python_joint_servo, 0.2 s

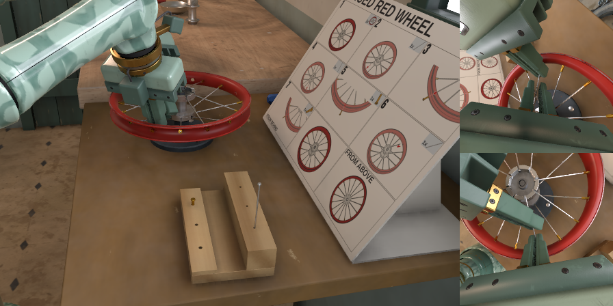R joints 92 -4 -69 69 -136 105 131, 540 131 76, 3 35 -94, 100 -7 0, 3. L joints 87 63 -77 124 -129 56 118, 543 166 80, 53 -50 -68, -70 19 -69, 10. Torso joints 224. Base. Camera 806 -489 406, -19 84 -50, 97 24 3
right.servo_j([1.603, -0.074, -1.199, 1.212, -2.381, 1.828, 2.279])
right.gripper.move(0.003)
left.servo_j([1.522, 1.099, -1.347, 2.171, -2.245, 0.980, 2.063])
left.gripper.move(0.010)
torso.move(0.224)
base.move(0.000, 0.000, 0.000)

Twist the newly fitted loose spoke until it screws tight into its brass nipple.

right.servo_j([1.603, -0.071, -1.200, 1.214, -2.381, 1.831, 2.278])
right.gripper.move(0.000)
left.servo_j([1.540, 1.084, -1.349, 2.152, -2.217, 1.019, 2.050])
base.move(0.000, 0.000, 0.001)
